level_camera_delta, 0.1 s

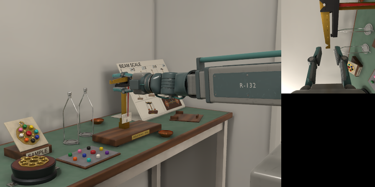R -82 157 1211, -80 5 60, 4 100 -3, 35. Base. Camera 385, 0 16 99, 100 0 0

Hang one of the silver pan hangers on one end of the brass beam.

R495499484492500489500 B500500500
